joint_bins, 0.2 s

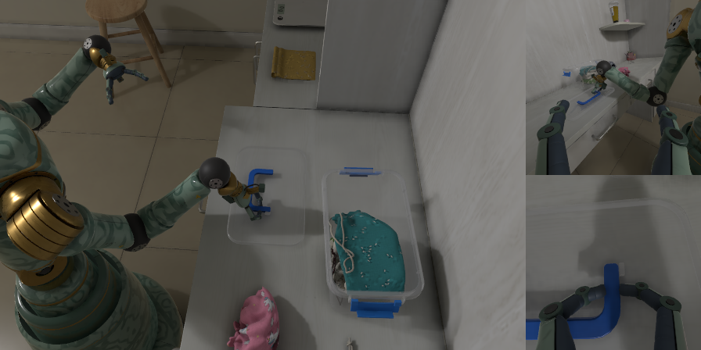R joints 33 -11 17 112 -32 -97 104, 459 -270 11, 42 -38 -82, -70 -72 -2, 10, tips 0 -11 84, 0 9 85. L joints 34 38 -3 109 125 -82 24, 371 118 178, -8 -99 -8, -97 10 -23, 83, tips 0 50 96, 0 -49 97. Torso joints 232. Camera 93 -721 915, 38 47 -80, 76 -65 -1

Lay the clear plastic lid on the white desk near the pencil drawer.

127 129 127 127 129 129 129 0 128 128 128 128 128 128 129 128 128 128 128 128 129 255 128 128 128 128 128 128 127
